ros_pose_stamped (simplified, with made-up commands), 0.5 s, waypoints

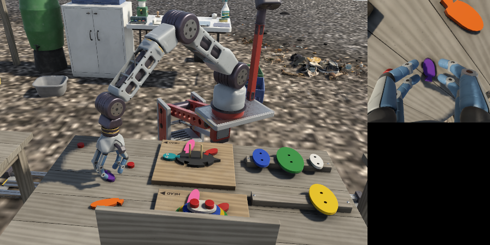R 515 -648 41, 4 -11 -99, 26 -96 12, 39, tips 18 -27 146, 18 28 147, -18 28 147, -18 -27 147. Camera 1434 -826 752, -77 40 -49, 45 89 2
pose: {position: {x: 0.5153, y: -0.6478, z: 0.0407}, orientation: {x: 0.990, y: 0.132, z: 0.014, w: 0.057}}
gripper: {position: 0.0392}
thumb: {thumb_x: 0.0184, thumb_y: -0.0274, thumb_z: 0.1465}
index: {index_x: 0.0184, index_y: 0.0278, index_z: 0.1467}
middle: {middle_x: -0.0184, middle_y: 0.0275, middle_z: 0.1469}
ring: {ring_x: -0.0184, ring_y: -0.0274, ring_z: 0.1469}

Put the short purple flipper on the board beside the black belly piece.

pose: {position: {x: 0.5168, y: -0.6519, z: 0.0159}, orientation: {x: 0.991, y: 0.132, z: 0.003, w: 0.000}}
gripper: {position: 0.0314}
thumb: {thumb_x: 0.0184, thumb_y: -0.0224, thumb_z: 0.1464}
index: {index_x: 0.0184, index_y: 0.0228, index_z: 0.1467}
middle: {middle_x: -0.0184, middle_y: 0.0215, middle_z: 0.1469}
ring: {ring_x: -0.0184, ring_y: -0.0214, ring_z: 0.1469}
